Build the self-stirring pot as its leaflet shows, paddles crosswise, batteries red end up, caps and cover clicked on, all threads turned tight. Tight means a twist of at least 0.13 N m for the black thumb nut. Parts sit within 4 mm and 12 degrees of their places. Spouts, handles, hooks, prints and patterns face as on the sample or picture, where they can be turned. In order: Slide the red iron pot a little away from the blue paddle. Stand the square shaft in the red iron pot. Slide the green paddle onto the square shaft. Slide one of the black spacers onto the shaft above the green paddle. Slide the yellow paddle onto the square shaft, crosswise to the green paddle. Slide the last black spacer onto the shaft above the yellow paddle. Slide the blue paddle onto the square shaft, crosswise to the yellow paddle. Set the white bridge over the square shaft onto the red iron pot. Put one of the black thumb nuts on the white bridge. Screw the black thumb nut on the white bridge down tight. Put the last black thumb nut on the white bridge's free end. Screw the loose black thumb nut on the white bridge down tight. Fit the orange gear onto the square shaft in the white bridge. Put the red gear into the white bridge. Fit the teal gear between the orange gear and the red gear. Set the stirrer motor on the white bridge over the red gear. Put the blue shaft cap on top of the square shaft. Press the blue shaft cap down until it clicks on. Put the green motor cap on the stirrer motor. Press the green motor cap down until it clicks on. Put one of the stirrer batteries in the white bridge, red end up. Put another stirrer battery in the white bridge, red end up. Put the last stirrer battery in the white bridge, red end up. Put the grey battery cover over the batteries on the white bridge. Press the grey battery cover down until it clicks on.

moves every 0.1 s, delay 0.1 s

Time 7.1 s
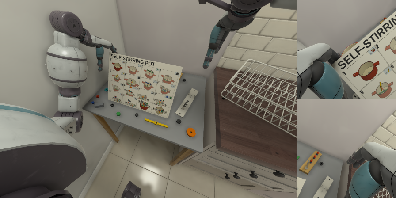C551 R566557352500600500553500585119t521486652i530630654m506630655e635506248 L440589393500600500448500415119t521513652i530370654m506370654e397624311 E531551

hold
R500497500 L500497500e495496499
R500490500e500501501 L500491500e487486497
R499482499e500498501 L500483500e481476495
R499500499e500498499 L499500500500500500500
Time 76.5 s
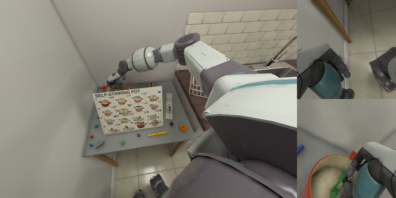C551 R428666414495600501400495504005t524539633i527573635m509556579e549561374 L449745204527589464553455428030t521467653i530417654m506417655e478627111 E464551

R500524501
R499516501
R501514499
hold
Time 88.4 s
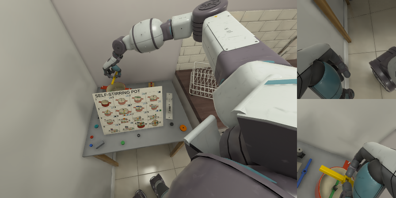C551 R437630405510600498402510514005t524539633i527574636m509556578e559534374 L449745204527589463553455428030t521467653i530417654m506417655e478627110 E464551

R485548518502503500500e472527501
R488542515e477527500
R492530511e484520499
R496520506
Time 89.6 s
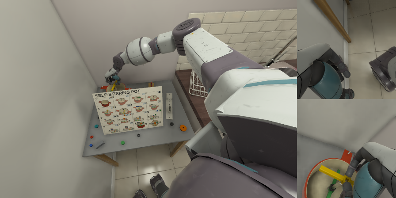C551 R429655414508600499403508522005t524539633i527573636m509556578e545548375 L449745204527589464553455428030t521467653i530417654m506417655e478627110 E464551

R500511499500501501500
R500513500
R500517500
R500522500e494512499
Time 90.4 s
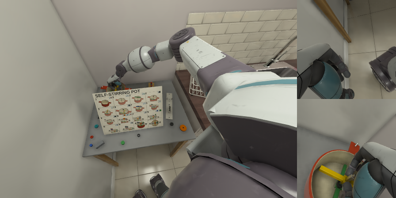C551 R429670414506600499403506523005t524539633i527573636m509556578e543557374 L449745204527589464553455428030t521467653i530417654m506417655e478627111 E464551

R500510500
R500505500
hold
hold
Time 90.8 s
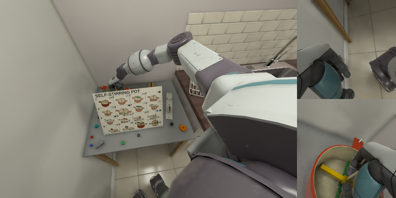C551 R429675414506600500403506522005t525539634i527573635m509556578e541560374 L449745205527589464553455428030t521467653i530417654m506417655e478627111 E464551

hold
R500501500t501505498i501494497
Rt500502499i500498499
Rt500499500i500501500
R500500500
Rt500499500i500501500
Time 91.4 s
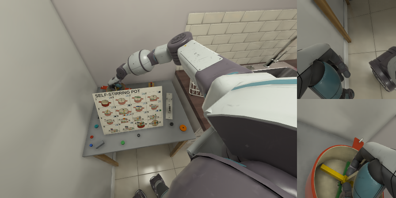C551 R429675414506600500403506522006t525538633i527574635m509556578e541560374 L449745204527589463553455428030t521467653i530417654m506417655e478627111 E464551

Rt500499500i500501500
Rt500496500i500503500
R500497500t500497500
R500489500t500495500i499507500m500499504
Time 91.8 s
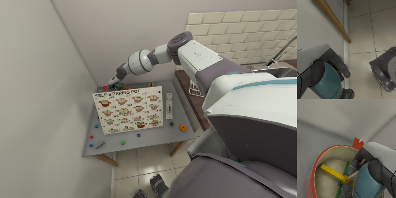C551 R429675414506600500403506522009t525536633i527576635m509556578e541560374 L449745204527589464553455428030t521467653i530417654m506417655e478627111 E464551

R500478501i499507500m500499507
R500467500t500499500i499505500m500500507e508479503
R503459497m500500507e512472503
R507452491m500500506e519466503
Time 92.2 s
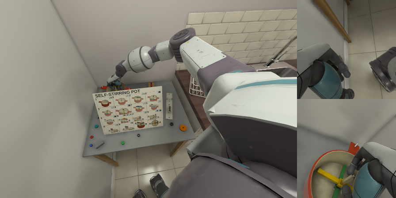C551 R429667414506600500403506523017t525532633i526583635m509555585e544555374 L449745204527589464553455428030t521467653i530417654m506417655e478627110 E464551

R513451485m500499506e525465502
R518453480e530466500
R520452477499499500500e533467498
R521452476e534470496
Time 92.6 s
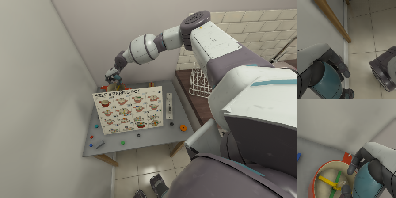C551 R434647409506600501403505523016t525533633i526584635m509554592e554541375 L449745204527589464553455428030t521467653i530417654m506417655e478627110 E464551

R522455475498499500500e535474494
R522456473498499500500e536477493
R523459469498498500500e536481491
R525465464498498500500e537485490
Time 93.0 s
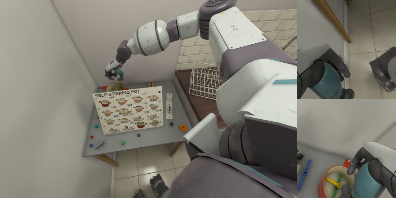C551 R442627398504600500402504521016t525533633i526584635m509554593e569529372 L449745204527589464553455428030t521467653i530417654m506417655e478627110 E464551

R526468460498498501500e538487488
R527477456498497501500e537492488
R527481454498497501500e536496488
R527483453498497501500e535499487
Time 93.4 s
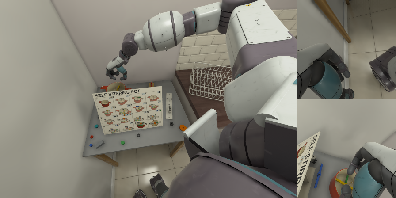C551 R452615383503600499402503518016t525533633i526584635m509554593e584524368 L449745205527589464553455428030t521467653i530417654m506417655e477627111 E464551

R527486452498497501500e535502486
R526486451498497501500e533502486
R526494450497497501500e531506486
R526504451497497500500e527511488
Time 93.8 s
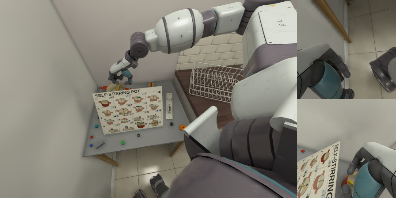C551 R463608363500600498401501514016t525533633i526584635m509554593e599524362 L449745205527589464553455428030t521467653i530417654m506417655e477627111 E464551

R525514455498497501500e524513488
R521530459498497501500e517517493
R517538466498497501500e510519496
R513547472497498501500e503521500
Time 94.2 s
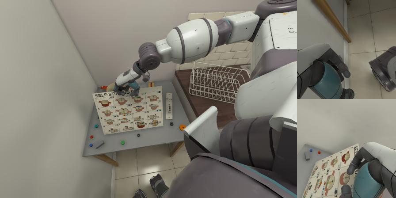C551 R473613344499600496401499510016t525533633i526584635m509554593e609529357 L449745205527589464553455428030t521467653i530417654m506417655e477627111 E464551

R510549477498498501500e499521502
R509553479498498501500e496523504
R508552480499498501500e494524505
R508553481499498501500
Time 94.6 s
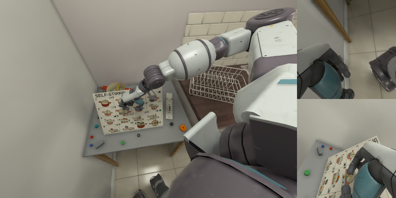C551 R477633333498600493400498507016t525533633i526584635m509554593e609538358 L449745205527589464553455428030t521467653i530417654m506417655e478627111 E464551

R508552481499498501500
R508552481499498502500
R508550482
R508546483e494531499
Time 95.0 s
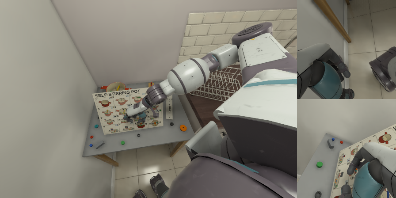C551 R481655325497600492400497505016t525533633i526584635m509554593e606550359 L449745204527589464553455428030t521467653i530417654m506417655e478627110 E464551

R506538486
R504528490
R502517494
R501508497
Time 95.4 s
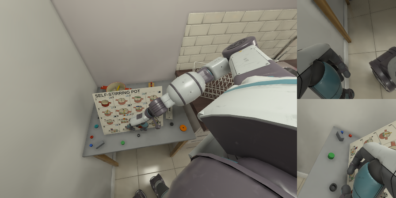C551 R483671319496600491400497504016t525533633i526584635m509554593e604561359 L449745204527589463553455428030t521467653i530417654m506417655e478627110 E464551

hold
hold
R500508498
R500517495
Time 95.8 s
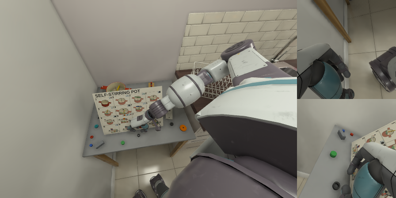C551 R483674318496600492400496504016t525533633i526584635m509554593e604563359 L449745204527589464553455428030t521467653i530417654m506417655e478627110 E464551

R501524493
R501524494
R500519496
R500513498
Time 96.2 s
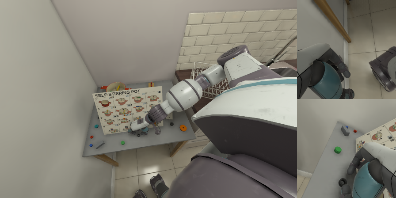C551 R483682316496600491400497504016t525533633i526584635m509554593e602569358 L449745204527589463553455428030t521467653i530417654m506417655e478627110 E464551

hold
R500502500
hold
hold
Rt499502500i500498500
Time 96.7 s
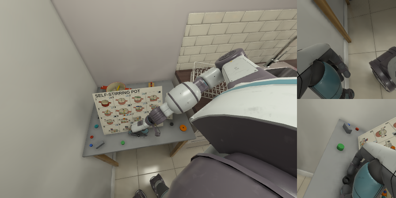C551 R483685315496600492400496504016t525533633i526584635m509554593e602572358 L449745204527589464553455428030t521467653i530417654m506417655e478627110 E464551

Rt499505500i500495500
hold
Rt500503500i500495500
Ri500495500
Rt500501500i500495500
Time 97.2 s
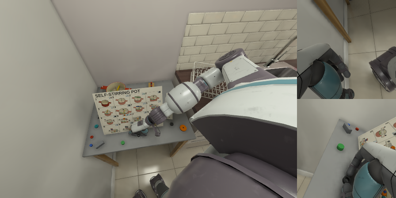C551 R483685315496600492400496504009t524537633i526578635m509554593e602572358 L449745204527589464553455428030t521467653i530417654m506417655e478627110 E464551

Rt500502500i500495500
Rt500500499i500499499
Rt501502498i501497498m500500497
Rt501505497i501495497m500499496
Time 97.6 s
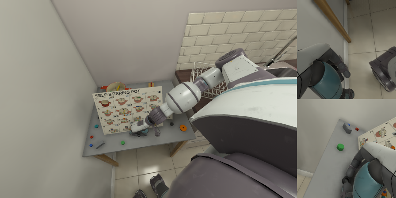C551 R483685315496600492400496504007t524538633i527575636m509554593e602572358 L449745204527589464553455428030t521467653i530417654m506417655e478627111 E464551

R500499500m500500496
R499492501t501507498i501494498m500500496
R498482504i501494498m500500496e499485504
R496469509m500500496
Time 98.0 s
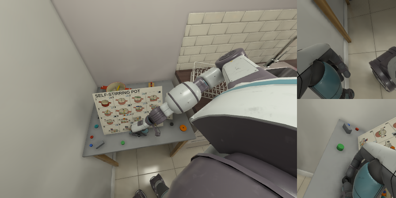C551 R483684316496600492400496504005t524538632i527574635m509554588e602571358 L449745204527589463553455428030t521467653i530417654m506417655e478627110 E464551

R494459515i501493497m500500496
R493452517t500507498m500500496
R493448519
R492446520m500501497e509466500
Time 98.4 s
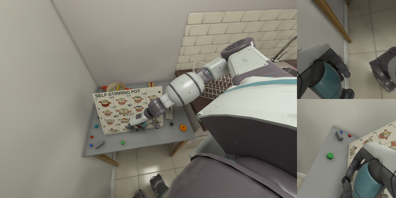C551 R481669321496600492400496504005t524539633i527573635m509554582e604560359 L449745204527589464553455428030t521467653i530417654m506417655e478627110 E464551

R492445520e510468498
R493446520
R492445521e510474495
R492446521e510482493
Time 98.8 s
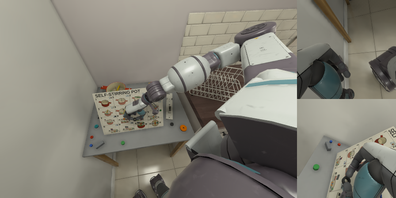C551 R478646329496600492400496504005t524539633i527573635m509555579e608546358 L449745204527589464553455428030t521467653i530417654m506417655e478627110 E464551

R491447522e507482495
R488450527
R485457533500500499500
R480463539
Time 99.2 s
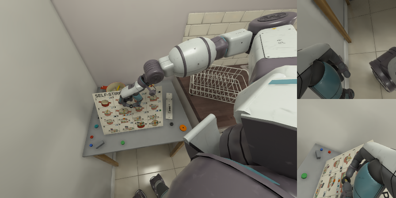C551 R474624339496600492400496504005t524539633i527573635m509555579e611538357 L449745204527589464553455428030t521467653i530417654m506417655e477627111 E464551

R477470544
R475477548e476487512
R475482550e475488512
R474486551e472491513
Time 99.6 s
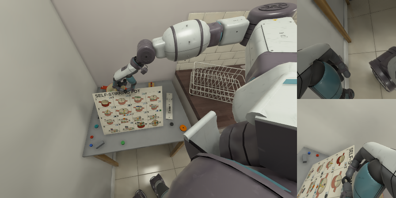C551 R466610356497600491400497504005t524539633i527573635m509555579e605532360 L449745204527589463553455428030t521467653i530417654m506417655e478627110 E464551

R473488551e471494513
R473493551e468498513
R472497550e467501513
R472510547e465506513
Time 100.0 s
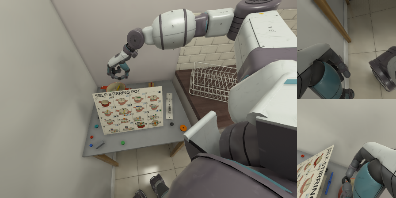C551 R455605377497600491400497504005t524539633i527573635m509555579e592530366 L449745204527589463553455428030t521467653i530417654m506417655e478627110 E464551

R474526543e464513513
R475536538e465518511
R478544531e467522509
R480551525e469526508
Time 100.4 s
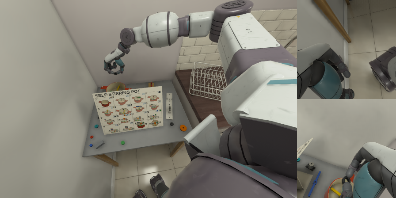C551 R444613396497600491400497504005t524539633i527573635m509555579e577534371 L449745204527589464553455428030t521467653i530417654m506417655e478627111 E464551

R482552522e471528506
R483554520e471531504
R483553520e471532502
R484551518e471532501
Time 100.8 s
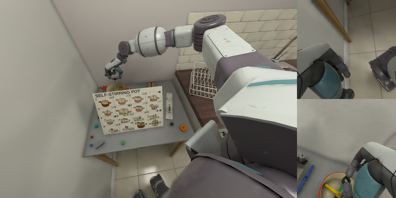C551 R436634406497600491400497504005t524539633i527573635m509555579e564546374 L449745204527589463553455428030t521467653i530417654m506417655e478627110 E464551

R486547515e474531499
R489535512e480523498
R493523508e486516498
R497513504e494508499
